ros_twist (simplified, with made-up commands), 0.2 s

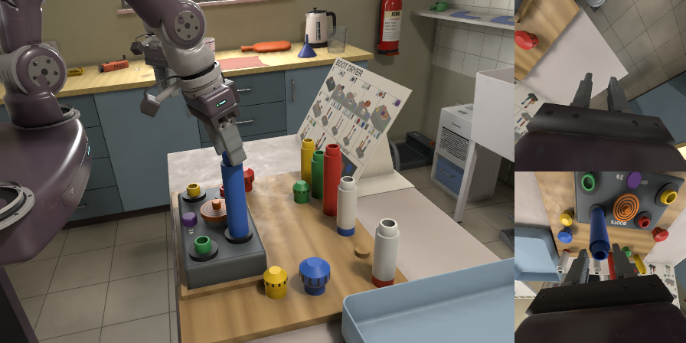R 410 -74 259, 25 8 -97, -32 95 0, 43. L 319 399 252, 0 0 -100, -64 77 1, 30. Base. Camera 333 -693 538, 17 87 -46, 97 -23 -7

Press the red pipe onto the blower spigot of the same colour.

right_twist: {linear: {x: 0.029, y: 0.011, z: 0.088}, angular: {x: 0.00, y: 0.00, z: 0.00}}
right_gripper: {position: 0.043}
left_twist: {linear: {x: 0.000, y: 0.000, z: 0.000}, angular: {x: 0.00, y: 0.00, z: 0.00}}
left_gripper: {position: 0.030}
cmd_vel: {linear: {x: 0.000, y: 0.000}, angular: {z: 0.00}}
